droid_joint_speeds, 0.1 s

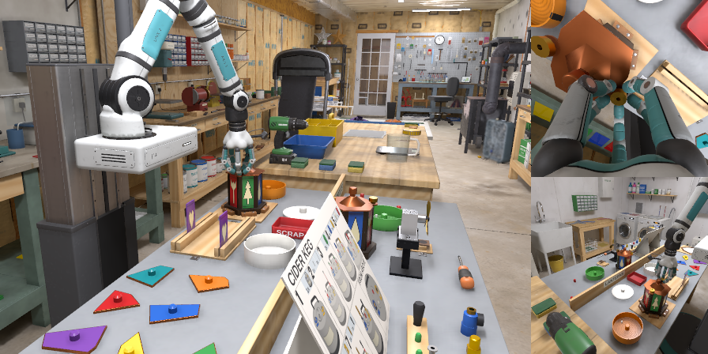R joints -63 23 129 10 22 164, 237 389 178, 0 13 -99, -32 -94 -12, 27, tips 0 -22 147, 20 -6 146, 13 16 146, -14 17 145, -22 -9 146. Torso joints 791. Base. Camera 784 -1024 554, -29 92 -26, 95 30 1

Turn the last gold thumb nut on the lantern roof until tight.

[0.00, 0.00, 0.00, 0.00, 0.00, 0.00, 0.77, 0.000, 0.014, -0.003, 0.000, 0.000, 0.000, 0.000, 0.000, 0.000, 0.011, -0.010, 0.009, 0.000, 0.000, 0.000, 0.000, 0.000, 0.000, 0.00]
